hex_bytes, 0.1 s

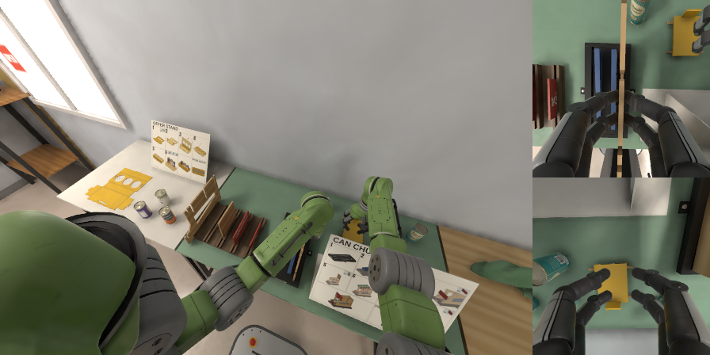R 378 750 416, 0 100 -1, -93 0 36, 29, tips 18 -22 147, 18 23 147, -18 22 147, -18 -22 146. L 159 684 362, 9 97 24, 93 1 -37, 0, tips 18 8 146, 18 -8 146, -18 -8 146, -18 8 146. Base. Camera 878, 0 73 69, 100 0 0

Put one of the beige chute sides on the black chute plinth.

800800800800800800C488008008008008008008008008008008008007FF8088167FC7D27FFFF2800800800800800800800800800800800800800800800
